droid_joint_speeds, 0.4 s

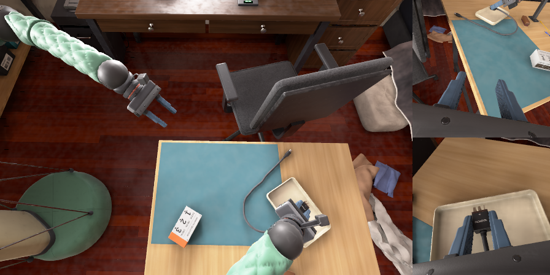R joints -48 90 33 74 -92 29 8, 713 -1010 810, 67 -24 -70, -34 -94 0, 25. L joints 79 0 -86 88 -107 36 6, 684 -479 905, 9 -84 -53, -99 -10 0, 48. Torso joints 547. Camera 495 -777 1536, 30 22 -93, 59 -81 0

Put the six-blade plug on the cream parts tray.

[-0.01, 0.02, -0.02, -0.01, 0.03, -0.02, -0.01, 1.00, 0.00, 0.00, 0.00, 0.00, 0.00, 0.00, 0.00, 0.56, 0.000]
